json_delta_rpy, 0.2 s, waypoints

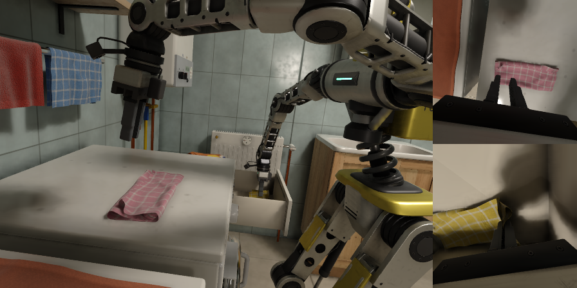R 132 -580 592, 3 16 -99, -17 -97 -16, 3. L 611 168 1017, 18 -4 -98, -19 -98 0, 20. Base. Camera 488 687 1120, -8 -97 -22, -99 7 8

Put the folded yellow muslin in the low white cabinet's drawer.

{"right": {"position": {"x": 0.4, "y": -0.1, "z": 0.3}, "rotation": {"roll": -0.4, "pitch": 0.0, "yaw": 0.0}, "grip": 0.00}, "left": {"position": {"x": -0.1, "y": 0.1, "z": 0.0}}, "base": {"forward": -0.1, "left": 0.1, "turn_left": 0.0}}
